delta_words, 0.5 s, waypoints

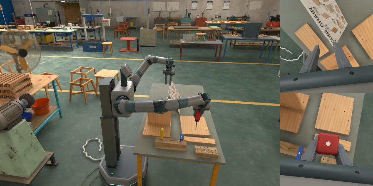R 481 896 1404, 2 86 50, 100 0 -5, 42. L 308 865 2007, 0 100 0, 78 0 -62, 42. Base. Camera 1220, -1 44 90, 100 1 0

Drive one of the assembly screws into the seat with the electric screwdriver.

R right 40 down 86 near 77 cw 20 close 10 L right 0 B500500500
